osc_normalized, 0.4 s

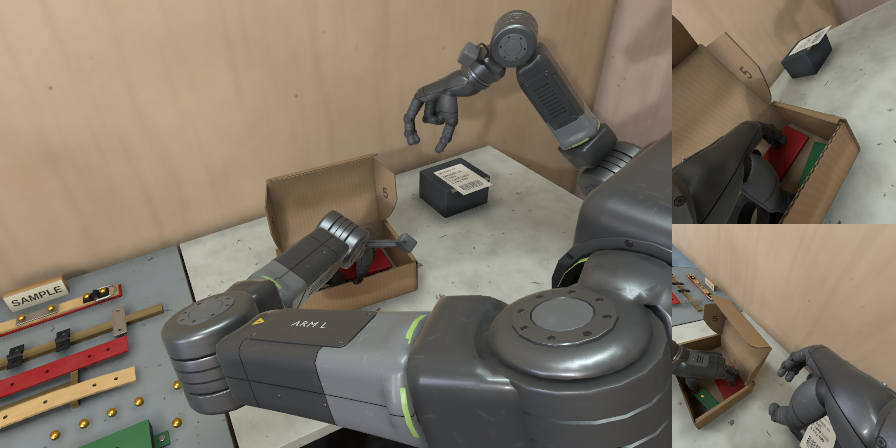R 501 -184 246, 1 27 -96, 99 13 5, 40, tips 15 19 124, 24 74 126, 6 74 125, -10 40 66, -21 39 60. L 515 -24 25, 9 -11 -99, -66 74 -14, 78, tips 15 0 124, 24 -93 125, 6 -93 125, -10 -40 66, -21 -39 60. Base. Camera -44 433 658, 66 -48 -58, -63 -77 -10

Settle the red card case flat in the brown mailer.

[0.000, 0.000, 0.000, 0.000, 0.000, 0.000, 0.17, 0.000, 0.000, 0.000, 0.000, 0.000, 0.000, 0.000, 0.000, 0.000, 0.000, 0.000, 0.000, 0.000, 0.000, 0.000, 0.001, 0.008, 0.131, -0.012, -0.013, 0.061, -0.62, 0.000, 0.000, 0.000, 0.000, 0.000, 0.000, 0.000, 0.000, 0.000, 0.000, 0.000, 0.000, 0.000, 0.000, 0.000, 0.000, 0.000, 0.000]
